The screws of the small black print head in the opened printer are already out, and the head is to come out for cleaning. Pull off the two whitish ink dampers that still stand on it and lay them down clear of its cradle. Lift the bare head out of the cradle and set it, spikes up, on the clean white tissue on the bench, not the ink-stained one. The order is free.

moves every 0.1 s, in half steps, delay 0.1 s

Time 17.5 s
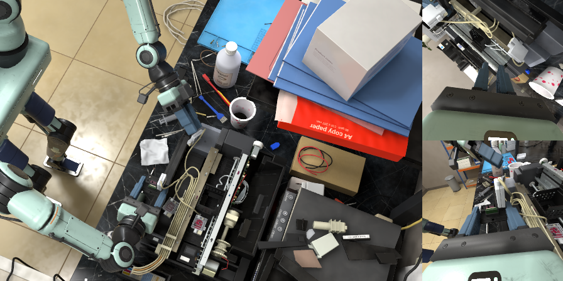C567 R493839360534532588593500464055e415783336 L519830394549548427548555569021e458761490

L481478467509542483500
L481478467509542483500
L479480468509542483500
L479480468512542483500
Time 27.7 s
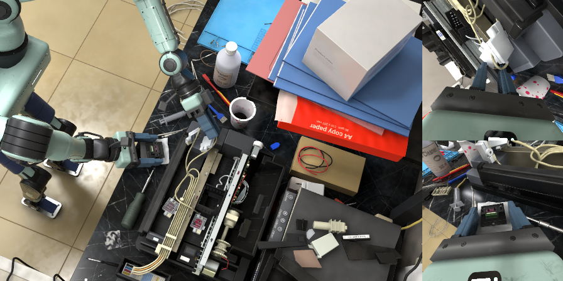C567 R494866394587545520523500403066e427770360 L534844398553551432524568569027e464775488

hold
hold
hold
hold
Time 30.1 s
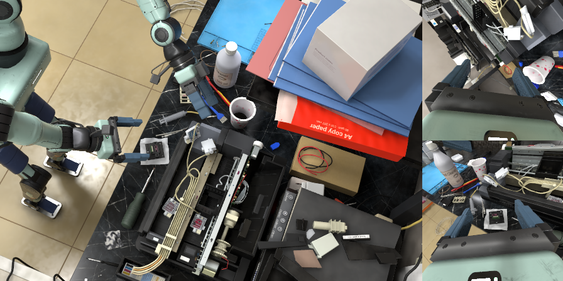C567 R484843392587546521523500403094e413747360 L529819405553551432523568570094e453754494

hold
hold
hold
hold
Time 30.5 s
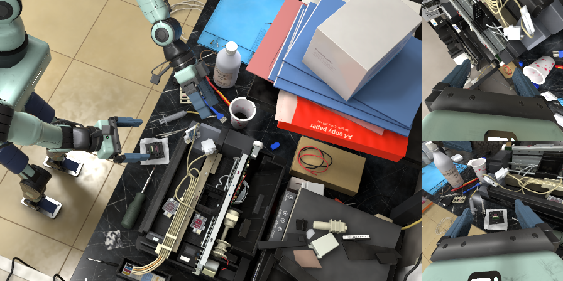C567 R485842392587545521523500403094e412747360 L529819405553551432523568570094e453754494

hold
hold
hold
hold
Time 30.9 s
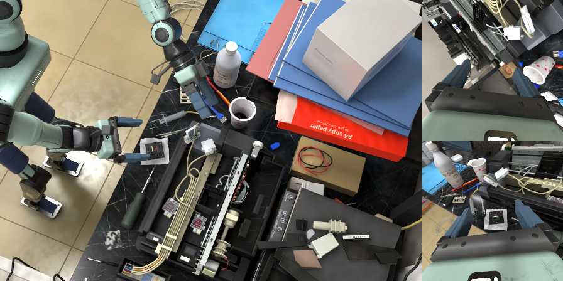C567 R485842392587545521523500403094e412747360 L529819405553551432523568570094e453754494

done
